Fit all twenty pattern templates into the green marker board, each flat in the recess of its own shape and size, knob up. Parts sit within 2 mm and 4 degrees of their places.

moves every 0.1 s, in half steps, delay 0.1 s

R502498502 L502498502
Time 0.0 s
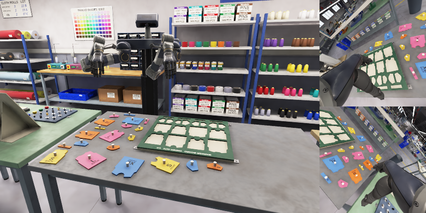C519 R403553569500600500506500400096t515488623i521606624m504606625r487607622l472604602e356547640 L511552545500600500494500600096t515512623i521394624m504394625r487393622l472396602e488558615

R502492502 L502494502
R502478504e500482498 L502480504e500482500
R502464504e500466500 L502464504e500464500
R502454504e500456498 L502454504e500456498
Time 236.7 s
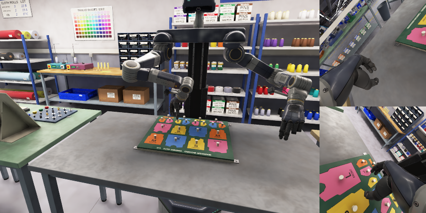C519 R521609521498600500476500597062t515508624i524585626m506586625r490540566l478540559e462539503 L634600437499600500557500582022t515472625i524435625m506434626r490460566l478461559e673555531

R439494481500556500500e418486580
R437494481500556500500e427484583
R440494483500556500500e438486585
R440496483500556500500e450488584
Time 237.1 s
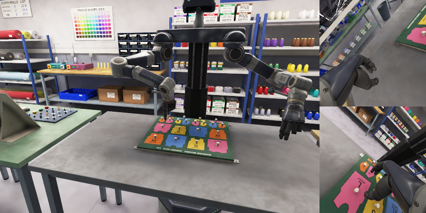C519 R507607517499600501520499598062t515508624i524585626m506586625r490540566l478540559e444536521 L634600437499600500557500582022t515472625i524435625m506434626r490460566l478461559e673555531

R439494481500556500500e458490584
R441494480500554500500e466494581
R442494482500554500500e473492577
R440494483498556501500e481494575
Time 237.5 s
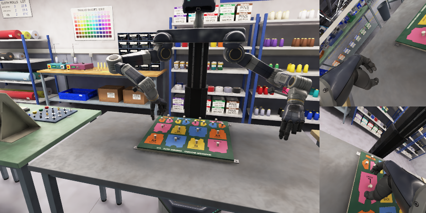C519 R494606512500600502560499580062t515508624i524585626m506586625r490540566l478540559e434534540 L634600437499600500557500582022t515472625i524435625m506434626r490460566l478461559e673555531

R439494481498556501500e486496572
R442494482500556500500e491496567
R442494482500556500500e494496564
R440494483498556501500e498498556
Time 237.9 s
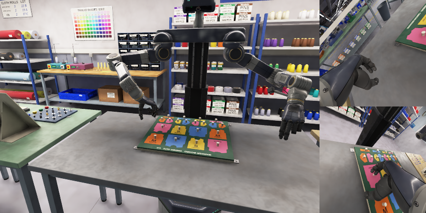C519 R481605508500600502588499547062t515508624i524585626m506586625r490540566l478540559e431533556 L634600437499600500557500582022t515472625i524435625m506434626r490460566l478461559e673555531

R442494482498556501500e500500556
R442494482500556500500e503500549
R442494482500556500500e504500547
R441496480498556501500e505500542
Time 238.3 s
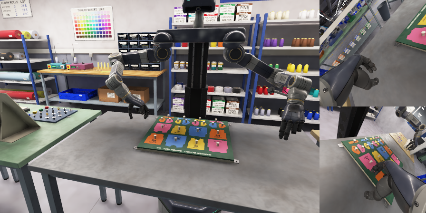C519 R467604503501600501600499505062t515508624i524585626m506586625r490540566l478540559e431533569 L634600437500600500557500582022t515472625i524435625m506434626r490460566l478461559e673555531

R441494480498554501500e506500538
R442492482501554502500e506500531
R442494482501556502500e506498531
R442494482498556501500e506494531
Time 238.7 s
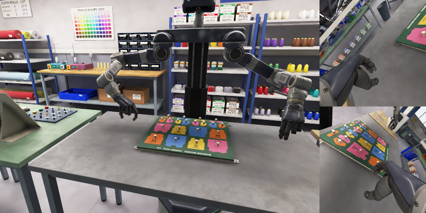C519 R454602499501600501593500462062t515508624i524585626m506586625r490540566l478540559e432532578 L634600437500600500557500582022t515472625i524435625m506434626r490460566l478461559e673555531

R442494482498556501500
R442494482501556502500
R442494482500554500500
R448494485498548501500e502486514
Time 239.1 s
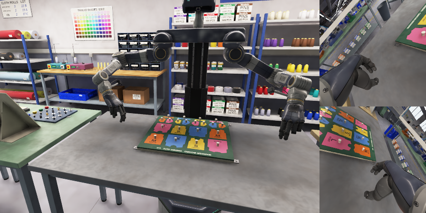C519 R440601494501600501568500427062t515508624i524585626m506586625r490540566l478540559e433532584 L634600437500600500557500582022t515472625i524435625m506434626r490460566l478461559e673555531

R460496488499540502500e500482508
R471494491501530502500
R480496495500520500500
R491498498498510501500
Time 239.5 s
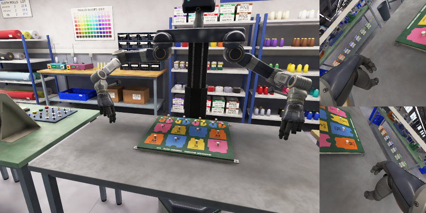C519 R432600491501600500545500411062t515508624i524585626m506586625r490540566l478540559e434529586 L634600437500600500557500582022t515472625i524435625m506434626r490460566l478461559e673555531

hold
R501500502
hold
hold
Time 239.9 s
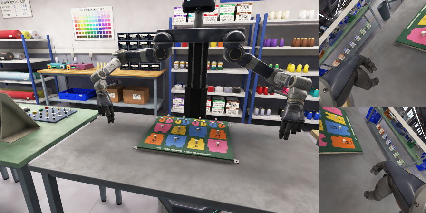C519 R431600491501600500542499409062t515508624i524585626m506586625r490540566l478540559e434529586 L634600437500600500557500582022t515472625i524435625m506434626r490460566l478461559e673555531

hold
hold
hold
hold
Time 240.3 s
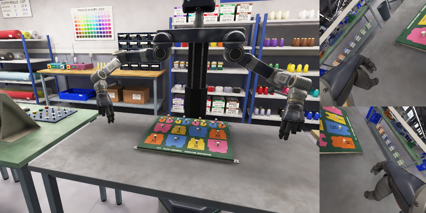C519 R431601491500600500542499409062t515508624i524585626m506586625r490540566l478540559e434529586 L634600437500600500557500582022t515472625i524435625m506434626r490460566l478461559e673555531

hold
hold
hold
hold
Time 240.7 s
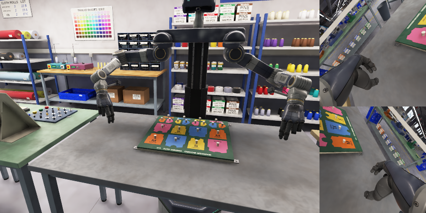C519 R431600491500600500542499409062t515508624i524585626m506586625r490540566l478540559e434529586 L634600437500600500557500582022t515472625i524435625m506434626r490460566l478461559e673555531

done
